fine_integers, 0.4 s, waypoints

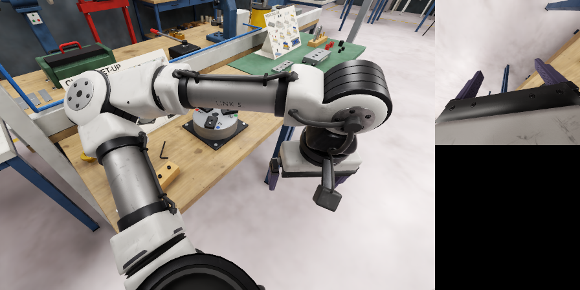R 417 -241 239, 10 -14 -99, 28 95 -11, 110. Base. Head -14 46. Camera 248 -19 578, 68 -17 -72, -24 -97 0
41721,-24121,23867,4157,29881,-1866,11000,0,0,0,-2428,8018

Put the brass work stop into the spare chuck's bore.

41725,-24147,23858,4157,29879,-1854,11000,1846,-7731,1627,-2430,8018
